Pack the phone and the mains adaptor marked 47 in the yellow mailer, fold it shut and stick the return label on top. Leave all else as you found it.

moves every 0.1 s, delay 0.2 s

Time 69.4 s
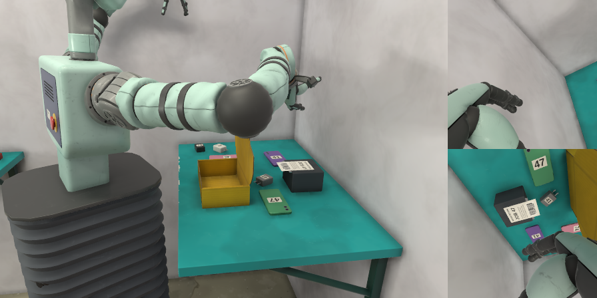C521 R561551481581517556458584535080t513490603i518589604m503590605e509533386 L450486597501600500418501443081t513510603i518411604m503411605e374490588

R481590505476502544500
R468578508475497542500
R462560508475492537500
R463543508477490531500
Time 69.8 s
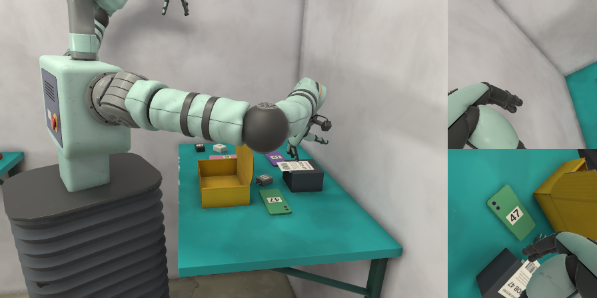C521 R558595481552579532414549516080t513490603i518589604m503590605e518547408 L450486597500600500418501443081t513510603i518411604m503411605e374490588

R469528507481490524500
R477516505486490517500
R485507503490492511500
R491502501494496506500
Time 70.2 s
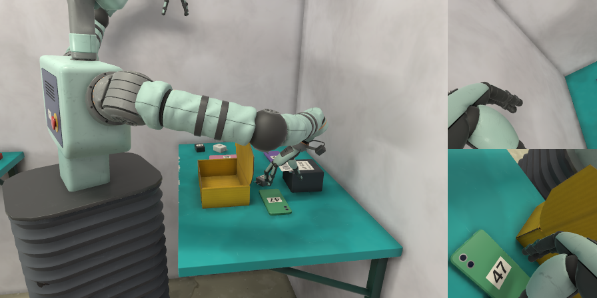C521 R542613484508599507401509492080t513490603i518589604m503590605e520553430 L450486598500600500418501443081t513510603i518411604m503411605e374490588

R496500500
R499499499500499500500
hold
hold
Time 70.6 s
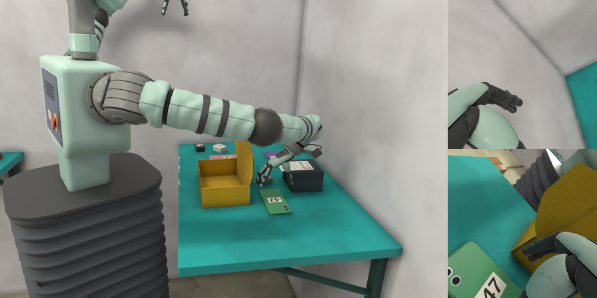C521 R539615485500600500401500486080t513490603i518589604m503590605e520553435 L450486598501600500418501443081t513510603i518411604m503411605e374490588

hold
hold
R499513500500501500500
R499527500
R499528499500501500500
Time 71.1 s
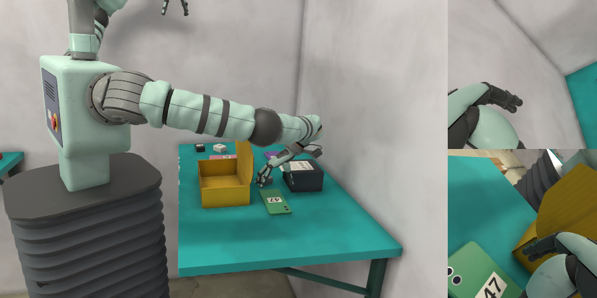C521 R539618485500600500401500486080t513490603i518589604m503590605e519555436 L450486597501600500418501443081t513510603i518411604m503411605e374490588

R499522499500501499500
R499517499
R499511499
R499505499
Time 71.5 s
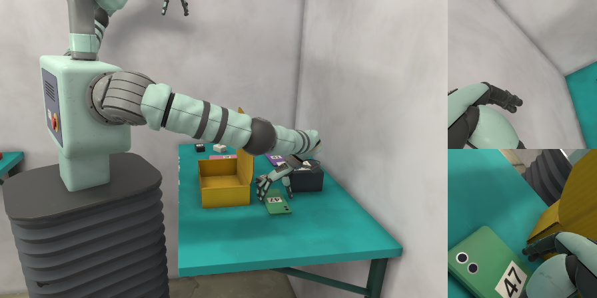C521 R539629485500600500401500487080t513490603i518589604m503590605e516561440 L450486598500600500418501443081t513510603i518411604m503411605e374490588

hold
hold
hold
R499500499t500505501i500495501m500494501
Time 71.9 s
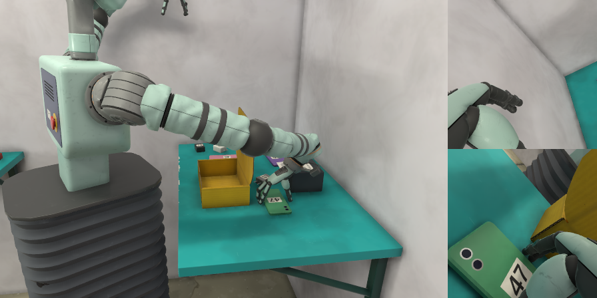C521 R539630485499600500401499487080t513490603i518589604m504589605e516562441 L449486597501600500418501443081t513510603i518411604m503411605e374490588

R499498499
Ri500495501
Rt500506500i500495500m500494500
Rt500506500i500495500
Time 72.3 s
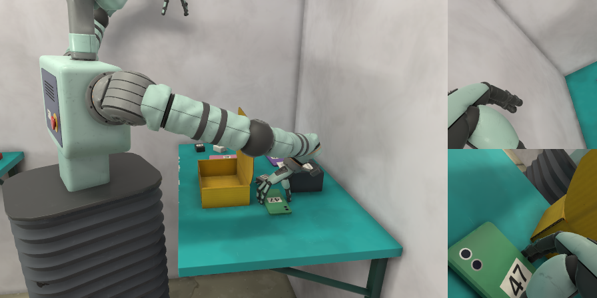C521 R539630485499600500401499487079t513494604i518584605m504587605e516562441 L450486598500600500418501443081t513510603i518411604m503411605e374490588

Rt500505500i500501500m500494500
Rt500501500m500494500
Rm500494501
Rt500502500m500499501
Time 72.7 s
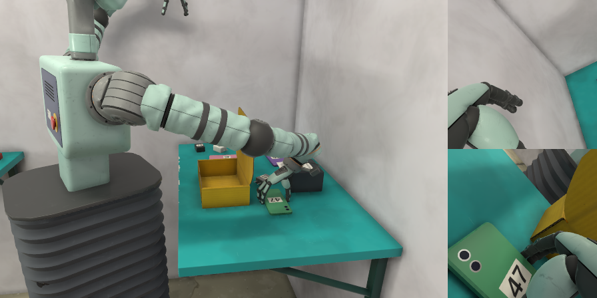C521 R539630485500600500401500487071t513499604i518584605m504582605e516562441 L450486598501600500418501443081t513510603i518411604m503411605e374490588

Rt500510501i500494501m500497501
Rt500518500i500489501m500494500
Rt501523499i500486501m500491500
hold
Rt501522499i499486501m500489500
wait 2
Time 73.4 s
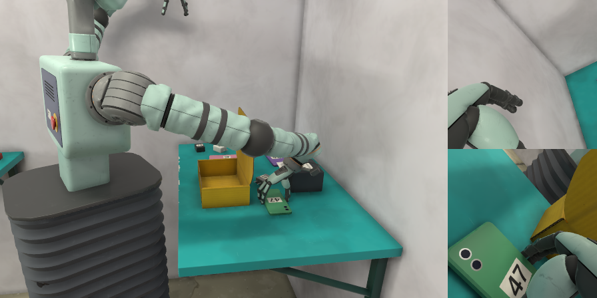C521 R539630485500600500401500487066t513502605i518581606m503582605e516562441 L450486597501600500418501443081t513510603i518411604m503411605e374490588

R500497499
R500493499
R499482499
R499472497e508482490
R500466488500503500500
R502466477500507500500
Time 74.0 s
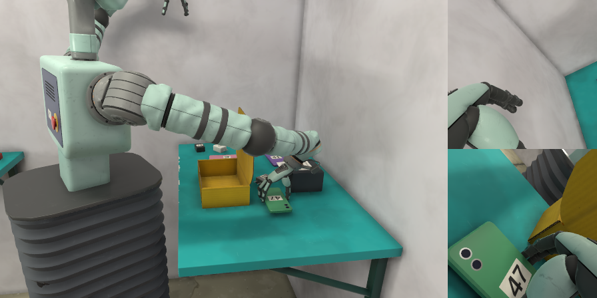C521 R539625485500600500401500487066t513502605i517581606m503581605e518557437 L450486598500600500418500443081t513510603i518411604m503411605e374490588

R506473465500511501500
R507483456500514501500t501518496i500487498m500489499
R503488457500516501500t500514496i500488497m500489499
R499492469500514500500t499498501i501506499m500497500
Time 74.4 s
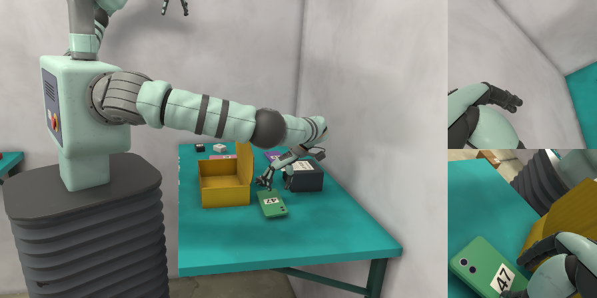C521 R541612473501600500400501500034t514522604i517568607m504571605e520549419 L449486598501600500418501443081t513510603i518411604m503411605e374490588

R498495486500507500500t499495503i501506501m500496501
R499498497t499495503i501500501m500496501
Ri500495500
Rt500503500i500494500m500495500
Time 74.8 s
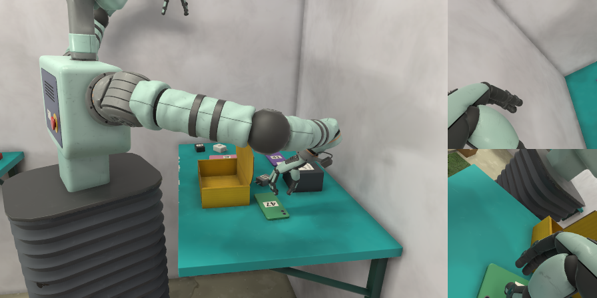C521 R541610462501600500401501516026t513527603i518566605m503564605e519547409 L450486597500600500418501443081t513510603i518411604m503411605e374490588

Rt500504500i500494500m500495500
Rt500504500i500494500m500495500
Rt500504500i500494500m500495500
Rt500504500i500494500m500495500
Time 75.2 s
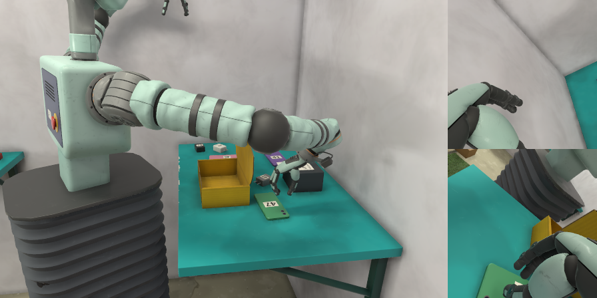C521 R541610462500600500401500516017t513528605i518559606m504557605e519547409 L450486598500600500418500443081t513510603i518411604m503411605e374490588

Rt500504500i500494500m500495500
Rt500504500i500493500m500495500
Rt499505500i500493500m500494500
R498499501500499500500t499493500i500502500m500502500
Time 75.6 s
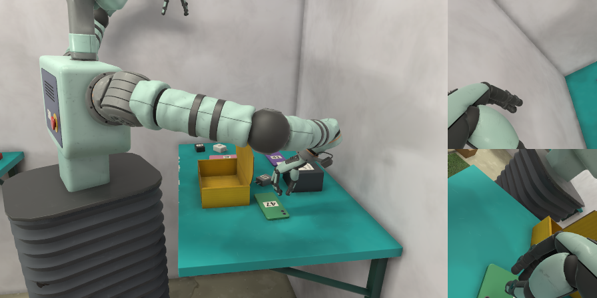C521 R541610462500600500401500516006t513533605i518551606m504551606e519547410 L450486597500600500418501443081t513510603i518411604m503411605e374490588

R496501507500495500500t500486500i500510500m500510500
R494503513500491500500t500481500i500516500m500516500
R492504518500489500500t500481500i500518500m500517500
R490505520500487500500t500481500i500518500m500517500
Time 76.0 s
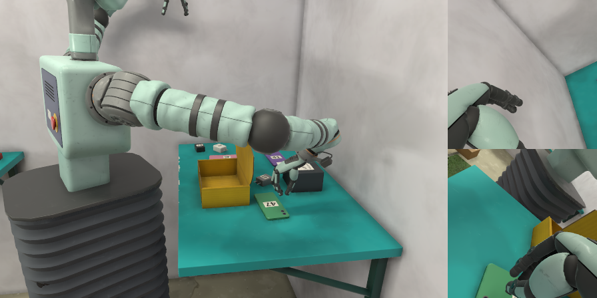C521 R540611465500600500401500510015t513526605i518554606m504554606e519548413 L450486597500600500418501443081t513510603i518411604m503411605e374490588

R490505521500486500500t500481499i500518499m500518499
R490505520501487500500t500481499i500518499m500519499
R491504517501489500500t500483498i500513499m500517500
R494502512500491500500i500509499
